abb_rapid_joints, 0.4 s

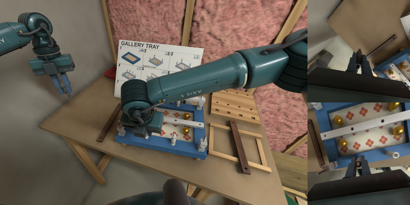R joints 103 0 -105 103 -97 78 -71, 388 71 104, 30 -2 -95, -9 -100 0, 14. L joints 99 61 -89 83 -82 104 50, 476 388 186, -11 -4 -99, 44 -90 -1, 15. Torso joints 386. Base. Head 7 41. Camera 114 11 482, 74 10 -66, 13 -99 0
T_ROB_R: MoveAbsJ [103.3,0.3,-104.9,103.0,-97.2,77.7,-71.0], vmax, fine, tool0;
T_ROB_R: g_MoveTo 14.4;
T_ROB_L: MoveAbsJ [98.6,60.9,-89.3,83.0,-82.3,103.5,49.6], vmax, fine, tool0;
T_ROB_L: g_MoveTo 14.6;
Set_torso [386.0];
Set_base [0.0,0.0,0.0];
Set_head [7.3,41.3];

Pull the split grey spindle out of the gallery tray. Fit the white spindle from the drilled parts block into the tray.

T_ROB_R: MoveAbsJ [103.0,0.3,-105.2,102.9,-97.4,77.5,-71.0], vmax, fine, tool0;
T_ROB_R: g_MoveTo 8.0;
T_ROB_L: g_MoveTo 8.0;
Set_base [-0.1,0.0,0.0];
Set_head [7.4,41.3];
